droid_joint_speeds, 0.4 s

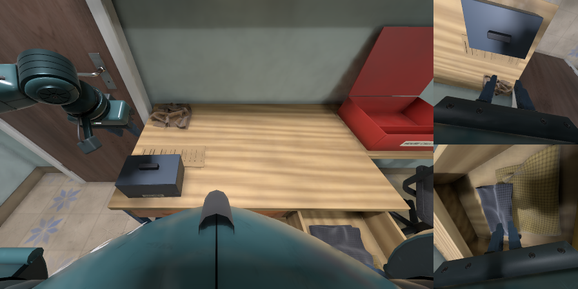R joints 13 103 -109 125 115 41 -126, 120 -433 731, 52 1 -85, -85 2 -52, 11. L joints 100 68 -92 131 77 -83 64, 418 249 995, 40 0 -92, 0 100 0, 38. Torso joints 371. Base. Head 0 49. Camera 107 0 1296, 66 0 -75, 0 -100 0

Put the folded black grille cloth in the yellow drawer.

[0.01, 0.16, 0.12, 0.10, 0.06, -0.15, -0.02, 0.90, 0.00, 0.00, 0.00, 0.00, 0.00, 0.00, 0.00, 0.66, 0.000, 0.000, 0.000, 0.000, 0.00, 0.00]
